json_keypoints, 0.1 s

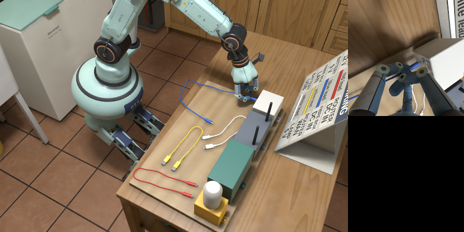R 543 67 910, 36 3 -93, 57 -80 20, 10, tips 0 2 137, -18 -10 95, -11 13 138. Base. Camera 767 -814 1825, -35 55 -76, 86 51 -3
{"arm": {"points": [500.5, 63.4, 1022.2, 534.7, 78.4, 907.2, 551.6, 54.7, 913.0], "thumb": [0.0, 1.6, 137.1], "index": [-17.6, -10.0, 95.1], "middle": [-11.1, 12.5, 137.8]}, "base": [0.0, 0.0, 0.000]}

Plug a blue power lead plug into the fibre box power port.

{"arm": {"points": [503.5, 61.9, 1022.3, 539.7, 77.2, 908.0, 556.9, 54.5, 914.1], "thumb": [0.0, 12.2, 127.5], "index": [-17.6, -10.1, 94.8], "middle": [-4.7, 2.8, 132.8]}, "base": [0.1, 0.0, 0.000]}
